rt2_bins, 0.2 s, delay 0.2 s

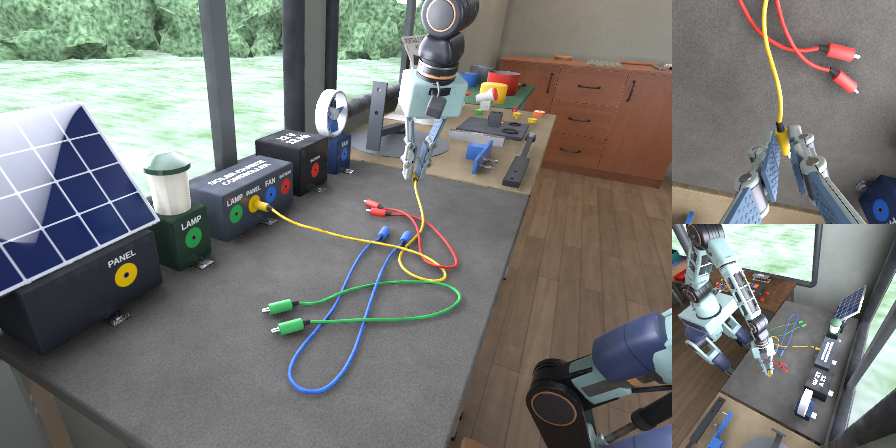R 490 -137 70, 15 -20 -97, 79 61 -1, 12. Base. Camera 261 608 338, 42 -79 -46, -87 -48 3

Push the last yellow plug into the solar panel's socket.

0 136 171 129 129 127 147 242 128 128 128
